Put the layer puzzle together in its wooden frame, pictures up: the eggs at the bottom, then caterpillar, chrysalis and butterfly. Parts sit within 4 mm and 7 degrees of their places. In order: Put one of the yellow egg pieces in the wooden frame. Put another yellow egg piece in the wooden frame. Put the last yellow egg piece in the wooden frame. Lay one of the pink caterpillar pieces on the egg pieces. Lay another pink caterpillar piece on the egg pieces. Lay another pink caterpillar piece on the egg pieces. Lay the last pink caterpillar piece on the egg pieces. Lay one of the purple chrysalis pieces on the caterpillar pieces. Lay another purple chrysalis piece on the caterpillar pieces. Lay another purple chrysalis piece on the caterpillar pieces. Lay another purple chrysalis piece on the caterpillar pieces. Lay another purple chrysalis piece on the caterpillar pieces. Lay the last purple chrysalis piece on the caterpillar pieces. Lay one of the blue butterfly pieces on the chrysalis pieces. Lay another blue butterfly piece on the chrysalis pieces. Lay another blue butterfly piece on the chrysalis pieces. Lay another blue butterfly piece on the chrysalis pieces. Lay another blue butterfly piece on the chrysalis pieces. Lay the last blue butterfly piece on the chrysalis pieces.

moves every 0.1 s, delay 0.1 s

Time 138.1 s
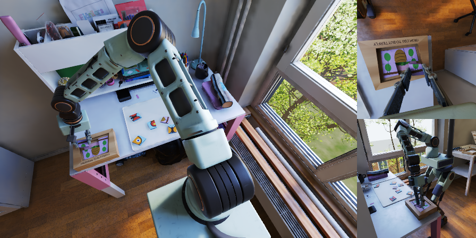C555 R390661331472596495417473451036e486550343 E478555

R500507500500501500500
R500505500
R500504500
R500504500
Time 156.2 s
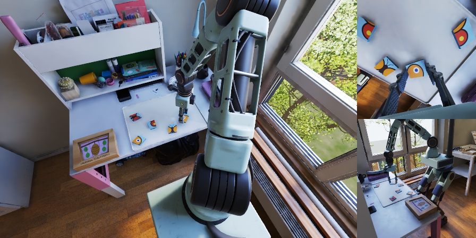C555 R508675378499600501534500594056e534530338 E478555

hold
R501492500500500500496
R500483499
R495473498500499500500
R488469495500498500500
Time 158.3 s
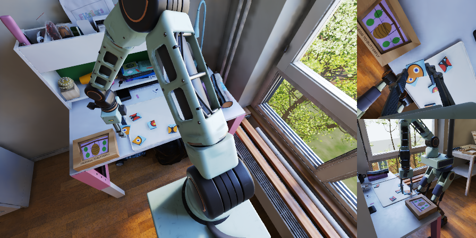C555 R434661348499600505488494599056e491526327 E478555

R450500480501491501500
R450500481501491501500
R451500481501491501500
R451500481501491501500
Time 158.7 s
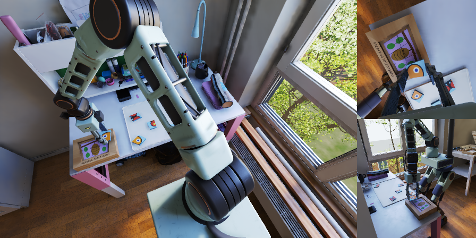C555 R409661339497600506473493596056e478532325 E478555

R454503482501491501500e473521495
R460505484501493501500e476521496
R471504489501495501500
R481501492501496501500
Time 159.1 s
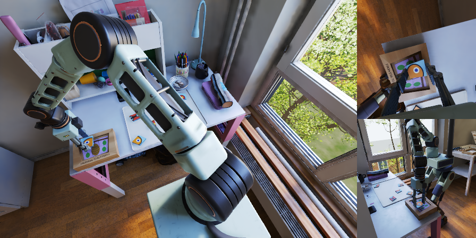C555 R391663331496600507462492592056e466541323 E478555

R492500497500498501500
hold
hold
hold
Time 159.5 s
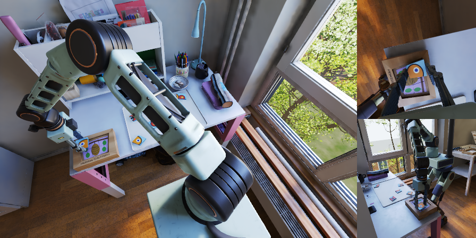C555 R387663330495600507459491591056e463543322 E478555

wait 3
R500501499
R500503498
R500504498499499500500
R500504500
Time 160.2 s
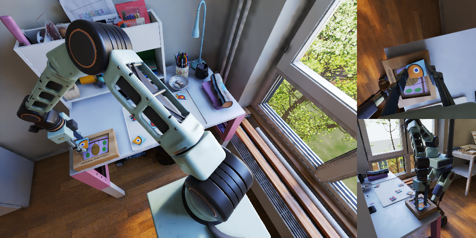C555 R388663329495600507459491591056e463543322 E478555

R500505501
R500506500
R500506500
R500504500
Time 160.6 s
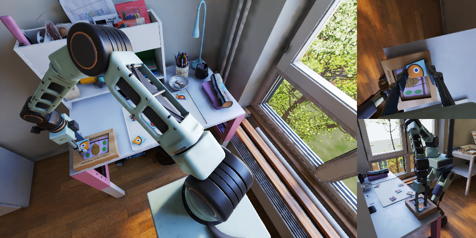C555 R388666329495600506459492591056e463545323 E478555

R499502500
R498500500
hold
R499500500500500500510
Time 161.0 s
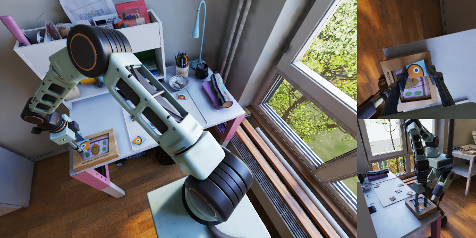C555 R387667330495600507459492591056e462546323 E478555

R500500500500500501505
hold
hold
hold
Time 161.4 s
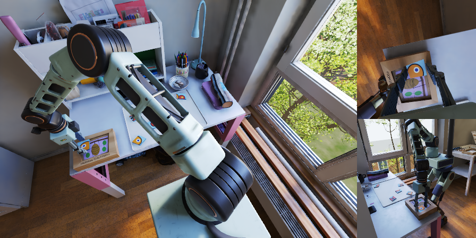C555 R387667330495600507459492591061e463545323 E478555

R499500501
R499500502
hold
R500500500
R500500499
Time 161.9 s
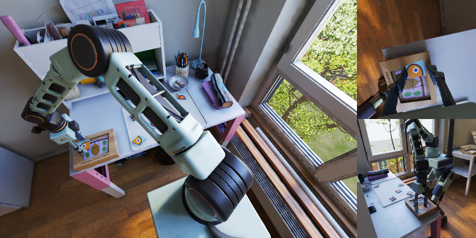C555 R387667330495600507459492591061e463546323 E478555

hold
hold
hold
R500492500500500500505
R501486500
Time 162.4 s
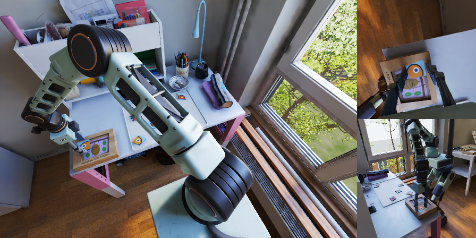C555 R387667330495600507459492591061e463546323 E478555

R502488502500501500500
R506495504500503499500
R515498511500507499500
R525499518500511500500
